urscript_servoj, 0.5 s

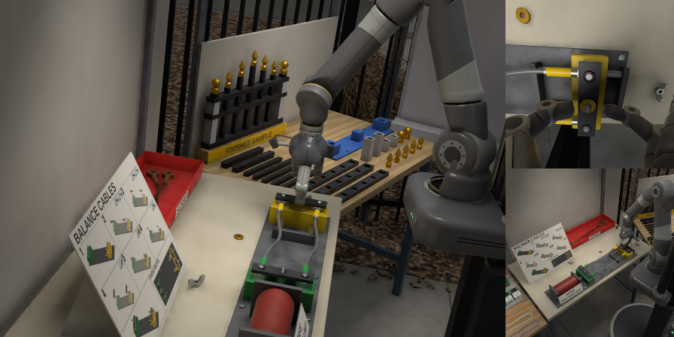R joints 37 17 18 133 -20 38 75, 411 -136 928, -2 0 -100, -10 -99 0, 43, tips 0 -34 158, 30 125 157, 0 32 160, -30 123 158. Torso joints 777. Camera 548 1756 1751, 0 -93 -38, -99 -5 13
servoj([0.6534, 0.2991, 0.3117, 2.3186, -0.3478, 0.6564, 1.3054])
rq_move(183)
set_thumb([0.000, -0.034, 0.158])
set_index([0.030, 0.125, 0.157])
set_middle([0.000, 0.032, 0.160])
set_ring([-0.030, 0.123, 0.158])
set_torso([0.777])

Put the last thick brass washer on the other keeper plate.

servoj([0.6503, 0.2584, 0.3249, 2.2964, -0.3365, 0.7281, 1.2738])
set_index([0.030, 0.124, 0.157])
set_ring([-0.030, 0.124, 0.157])
